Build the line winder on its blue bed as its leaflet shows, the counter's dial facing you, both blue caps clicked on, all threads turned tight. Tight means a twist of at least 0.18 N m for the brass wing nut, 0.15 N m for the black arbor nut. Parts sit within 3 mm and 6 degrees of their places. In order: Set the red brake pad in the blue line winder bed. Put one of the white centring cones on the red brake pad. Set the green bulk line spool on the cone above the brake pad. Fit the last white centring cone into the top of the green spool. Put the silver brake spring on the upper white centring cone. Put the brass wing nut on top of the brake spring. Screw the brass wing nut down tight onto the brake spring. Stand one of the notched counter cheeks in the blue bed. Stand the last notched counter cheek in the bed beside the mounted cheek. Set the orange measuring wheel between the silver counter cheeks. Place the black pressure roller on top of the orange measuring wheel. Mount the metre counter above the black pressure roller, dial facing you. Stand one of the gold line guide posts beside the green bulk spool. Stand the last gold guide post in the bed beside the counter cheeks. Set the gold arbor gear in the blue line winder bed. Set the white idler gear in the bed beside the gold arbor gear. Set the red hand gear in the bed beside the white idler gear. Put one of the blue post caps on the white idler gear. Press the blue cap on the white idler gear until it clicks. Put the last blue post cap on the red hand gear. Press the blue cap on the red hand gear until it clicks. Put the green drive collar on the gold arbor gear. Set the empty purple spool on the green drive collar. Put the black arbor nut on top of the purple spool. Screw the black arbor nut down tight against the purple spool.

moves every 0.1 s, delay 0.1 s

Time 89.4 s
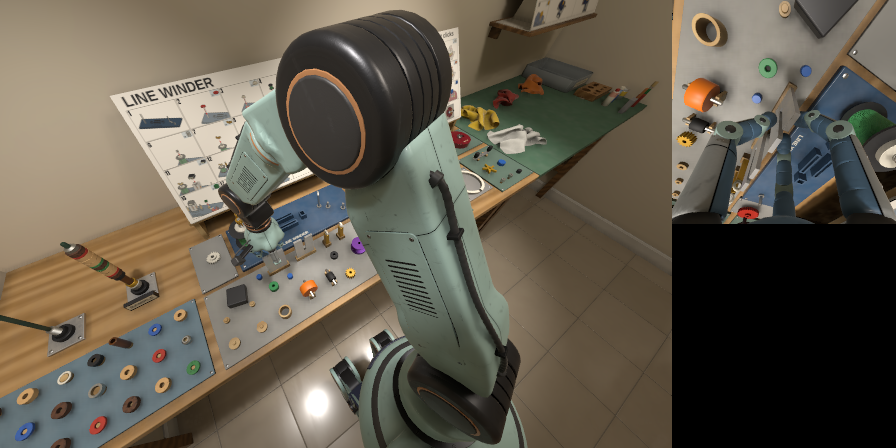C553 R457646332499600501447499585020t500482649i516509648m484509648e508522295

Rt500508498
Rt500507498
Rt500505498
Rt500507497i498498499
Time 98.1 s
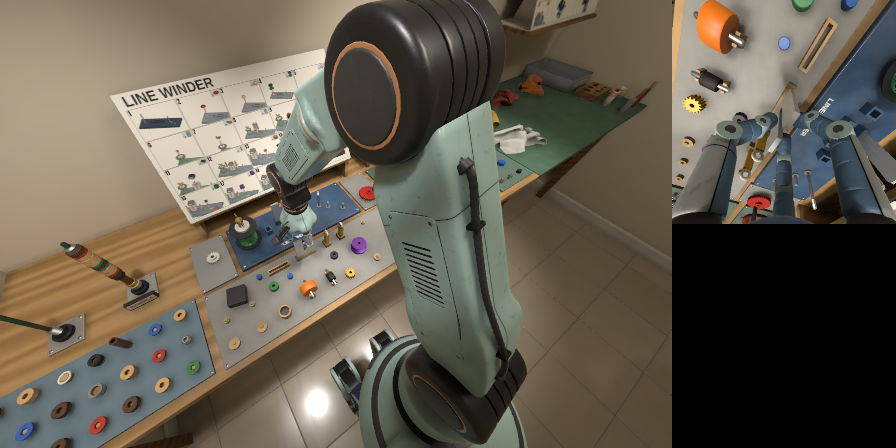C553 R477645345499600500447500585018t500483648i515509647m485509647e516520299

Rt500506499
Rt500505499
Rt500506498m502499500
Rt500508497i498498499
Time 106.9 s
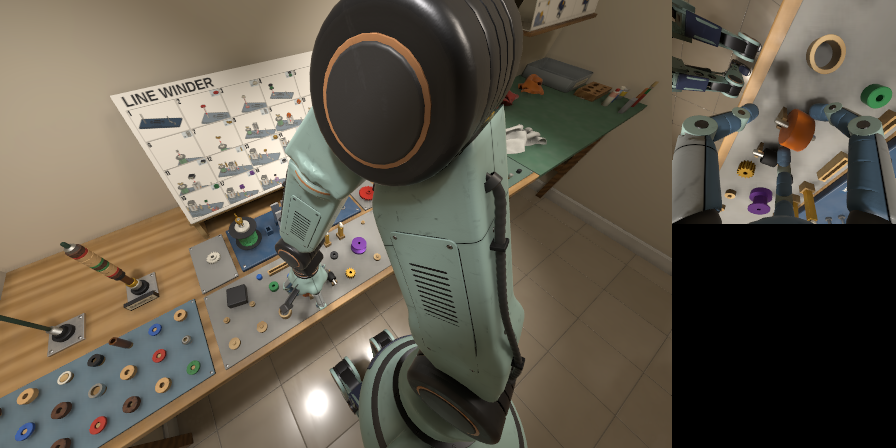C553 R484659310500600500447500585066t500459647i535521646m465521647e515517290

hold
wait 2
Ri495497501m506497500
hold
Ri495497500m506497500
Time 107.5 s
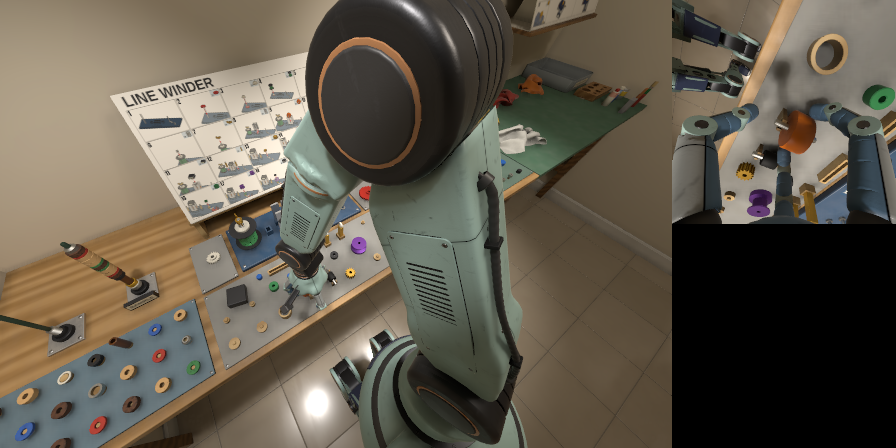C553 R484660310500600500447500585064t500459647i535520646m466520647e514518291

Ri494496500m506496500
Ri494496499m505496500
Ri493497499m506496499
Ri492497498m508497498
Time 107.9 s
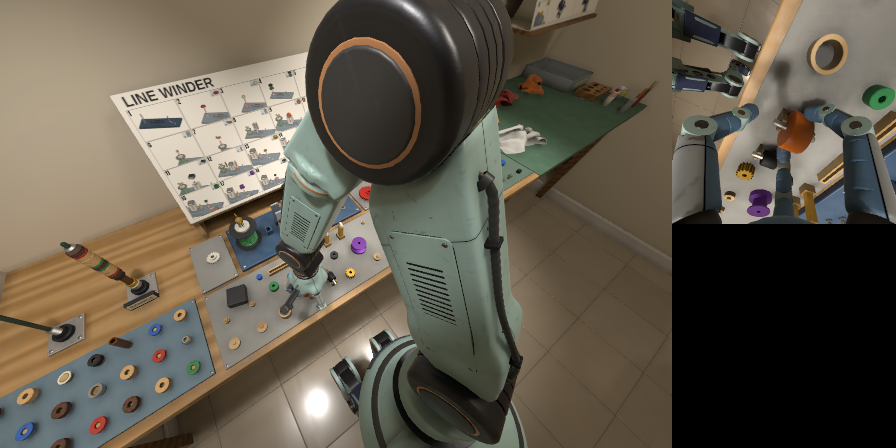C553 R484660310500600500447500585056t500459647i530516647m470516647e514518291

Ri491498498m510498498
Ri490499498m511500498
Ri489500497m511501497
Ri488501497m512501497
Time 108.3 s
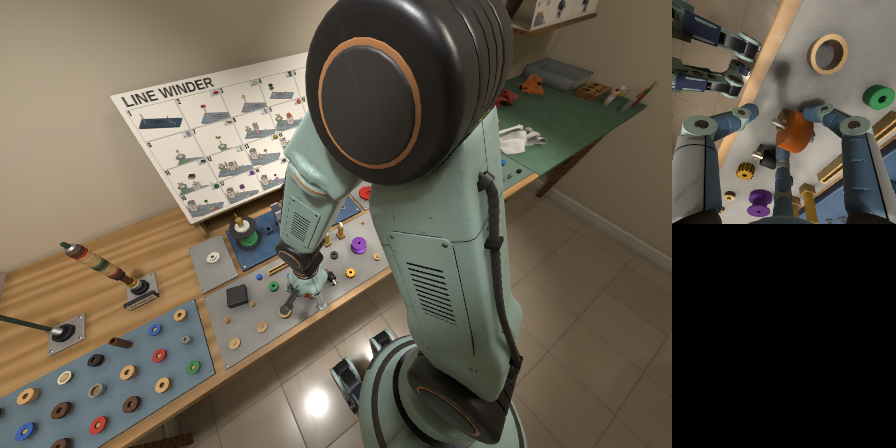C553 R484660310500600500447500585055t500459647i530515647m471515647e514518291

hold
R500498500
R500487500
R500474501
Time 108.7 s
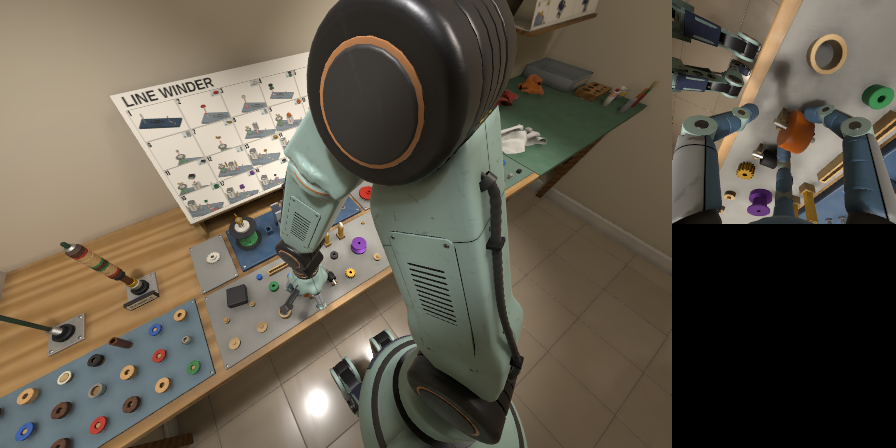C553 R484659310500600500447500585056t500459647i530517647m471516647e514517290

R499464504
R497462509
R491465522
R486468535
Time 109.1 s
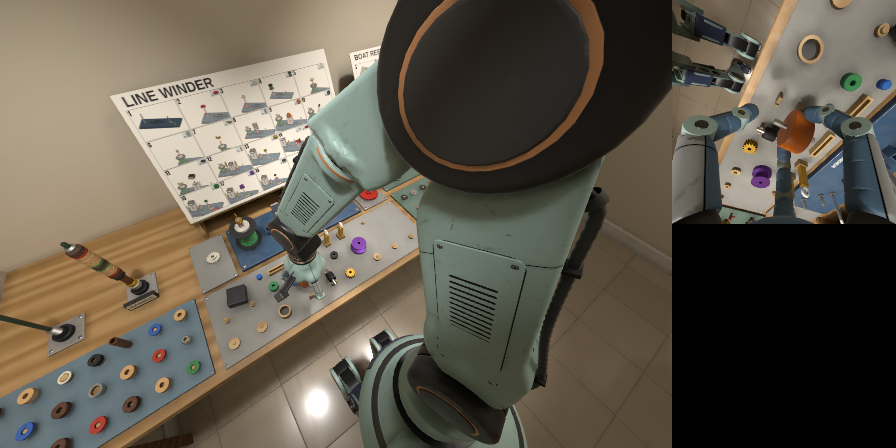C553 R484646312499600500447499585056t500459647i530517647m471516647e524511283

R483475542
R481479545
R481483546
R481485548
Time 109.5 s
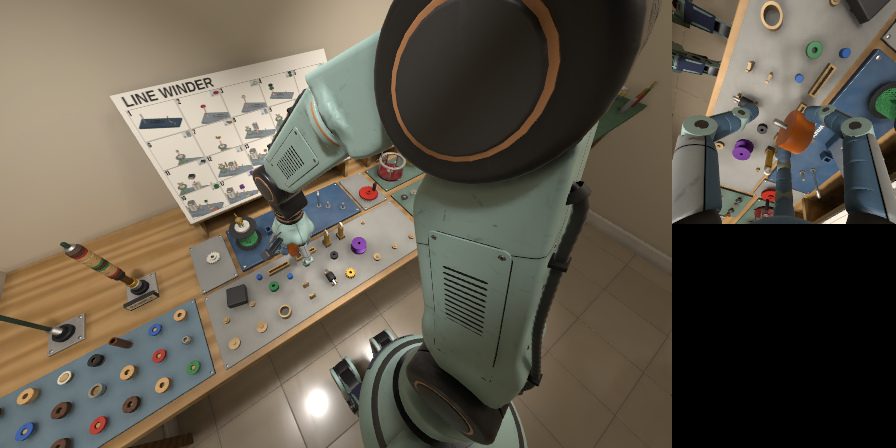C553 R476633332499600500447500585056t500459647i530518647m471516647e524512285

R481488548
R481490548
R480492549
R480496549
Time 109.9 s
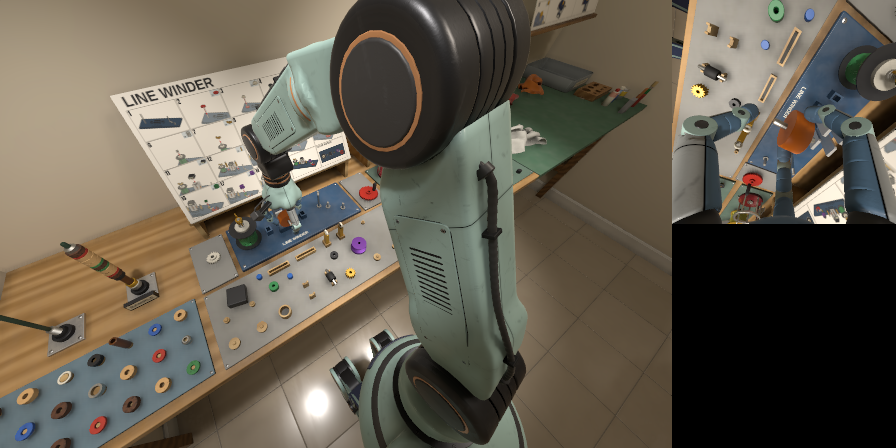C553 R468627352500600499447500585056t500459647i530518647m471516647e518518295

R482502545
R485508538
R491513523
R496515510
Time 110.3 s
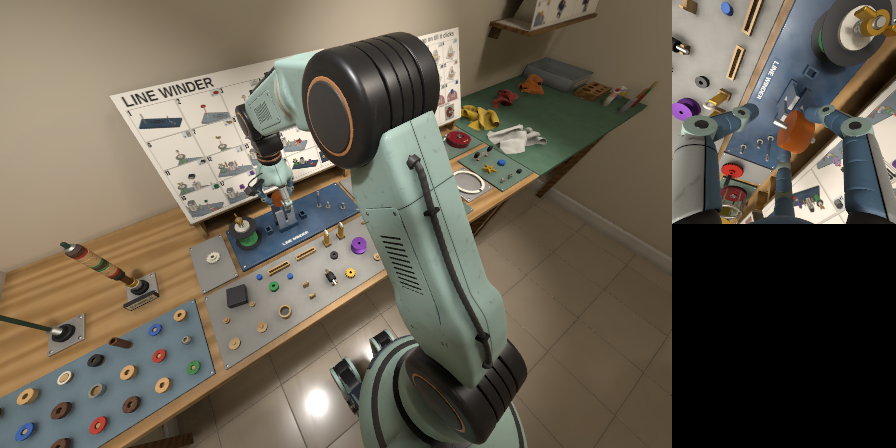C553 R461629370500600499447500585056t500459647i530518647m471516647e510528307

R499510502
hold
hold
hold
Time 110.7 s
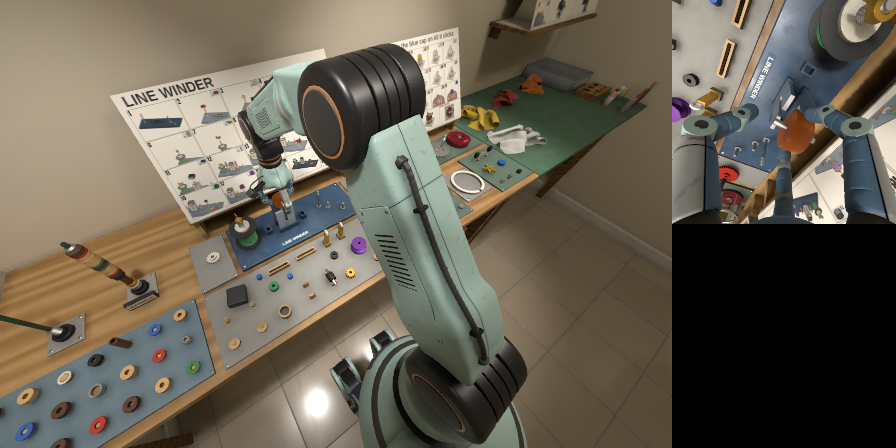C553 R461633372500600500447500585056t500459647i530518647m471516647e508531310

R500500500500499500500
R499501500499498499500
R499503500498499499500
R500505500
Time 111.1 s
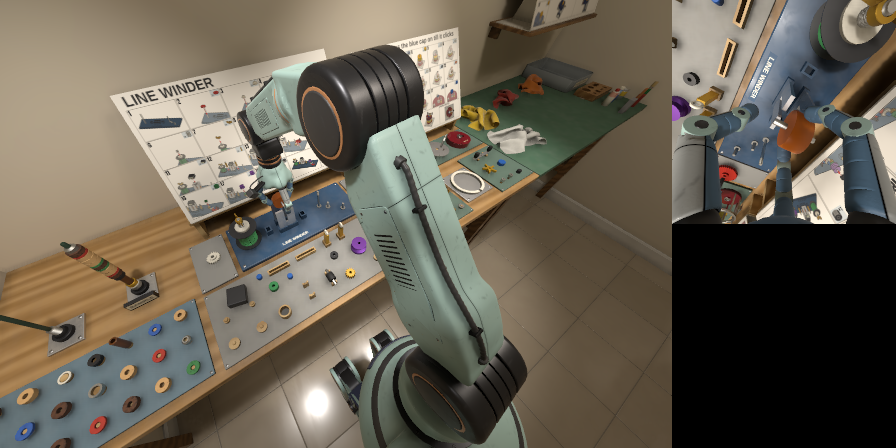C553 R460633371500600499445501584056t500459647i530518647m471516647e508532310

R500505501
R500505500
R500505500
R500505500
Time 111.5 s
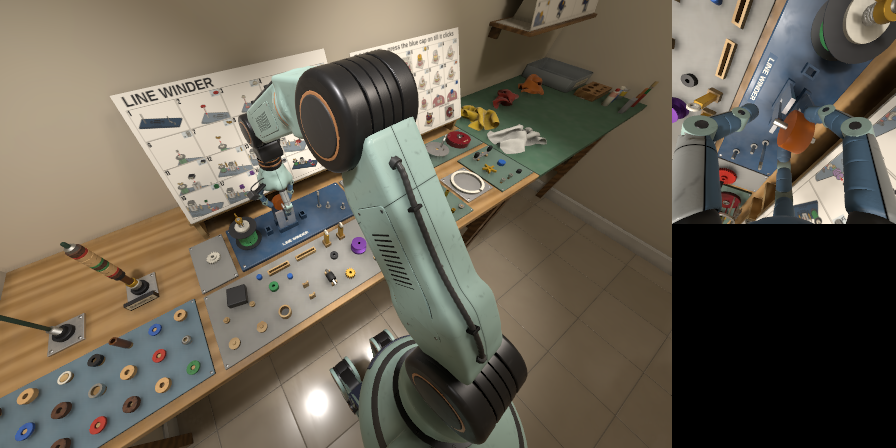C553 R460635371500600498445502584056t500459647i530518647m471516647e507533311

R500505500
R500505500
R500505500
R500506500
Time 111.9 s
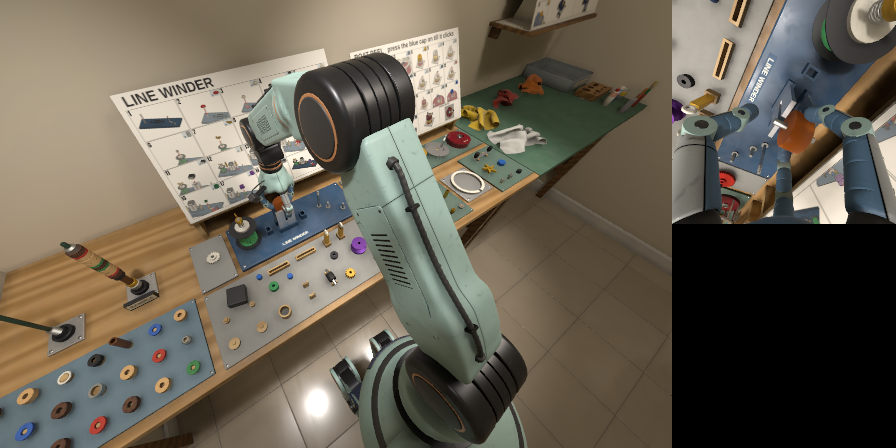C553 R460637372500600498445502584056t500459647i530518647m471516647e507534312

R500506500
R500505499
R500504499
hold
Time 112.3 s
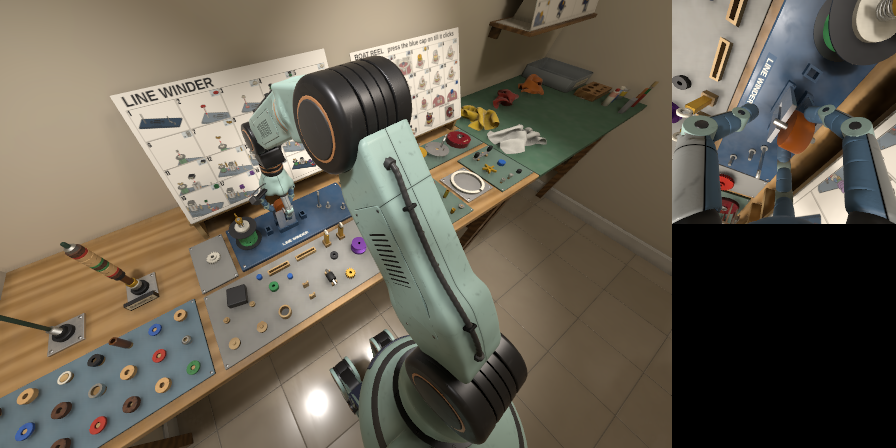C553 R460640371500600498445502584056t500459647i530518647m471516647e506535313

hold
hold
R500514500
R500528500
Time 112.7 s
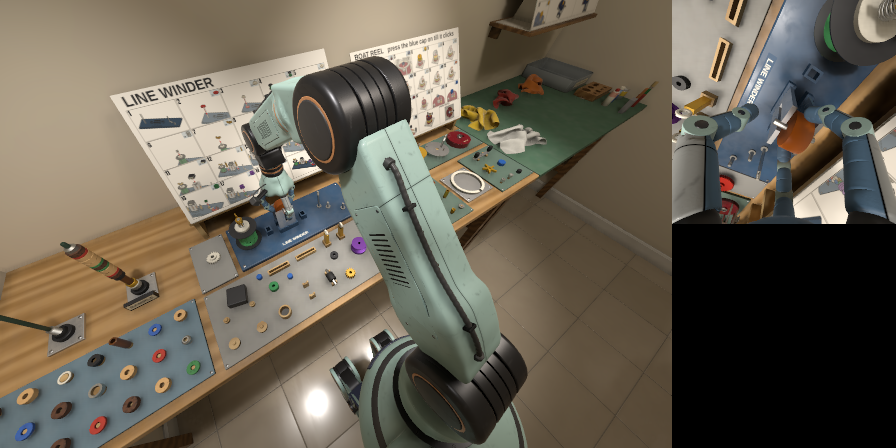C553 R460640371500600498445502584056t500459647i530518647m471516647e506535313

R500532500
R500525500
R500515500
hold
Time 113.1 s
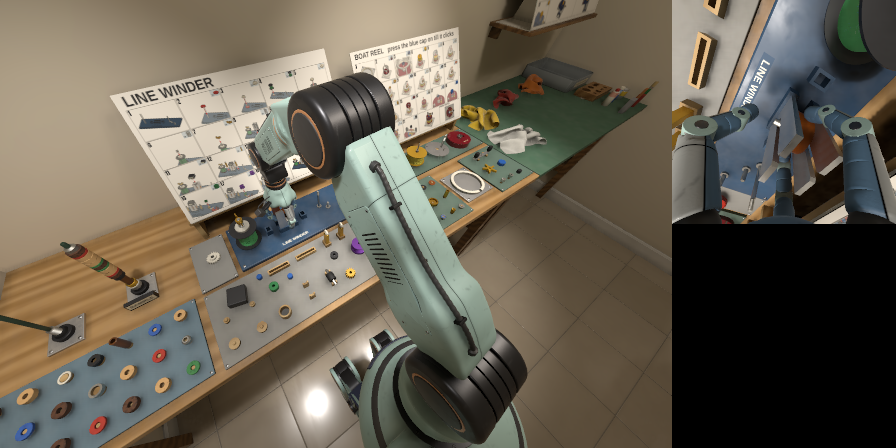C553 R460652371501600498445502584056t500459647i530518647m471516647e504540316

R500500500
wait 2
Ri491499498m509499498
Ri497500499m503500499
Rt500499500i501501500m499501500
Ri502501500m498501500
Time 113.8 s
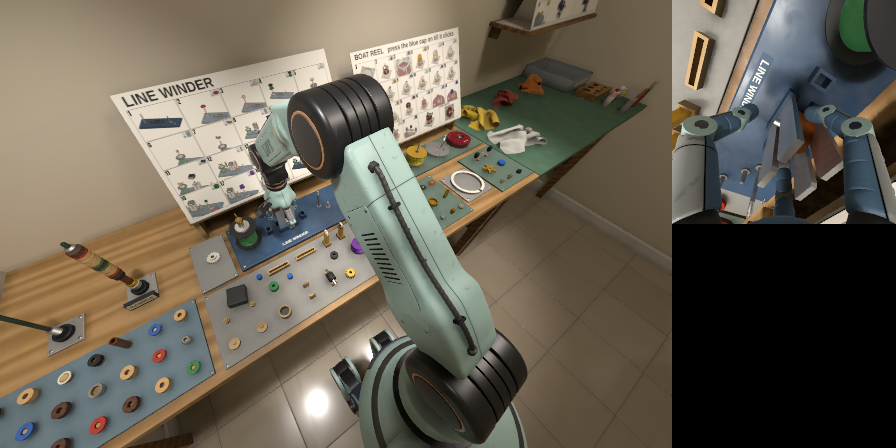C553 R460653372500600498445502584057t500459647i530518647m471517647e503540316

R500499500t500502500
R500490500
R500479500
R500469500i502501500m498501500
